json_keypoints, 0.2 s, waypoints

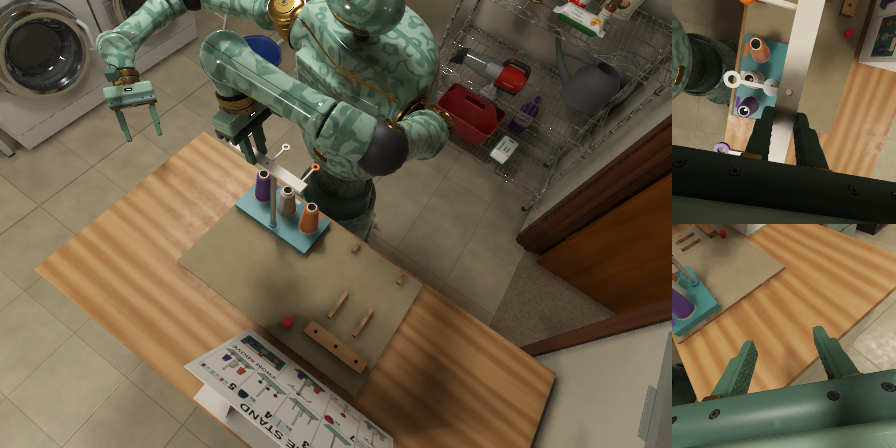R 537 -276 145, 28 77 -58, 94 -34 1, 63. L 438 63 338, -6 26 -96, 98 20 -1, 23. Base. Camera 736 466 994, -42 -24 -88, -71 69 15
{"right": {"points": [502.9, -368.4, 214.2, 498.4, -262.3, 144.9, 575.9, -290.6, 145.5]}, "left": {"points": [444.7, 31.5, 453.5, 458.8, 66.8, 337.7, 416.7, 58.2, 337.9]}, "base": [0.0, 0.0, 0.000]}

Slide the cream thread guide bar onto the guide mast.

{"right": {"points": [502.9, -368.3, 214.4, 498.3, -262.2, 145.0, 575.8, -290.6, 145.6]}, "left": {"points": [439.6, 30.6, 452.2, 449.6, 64.6, 336.3, 417.2, 58.0, 336.3]}}
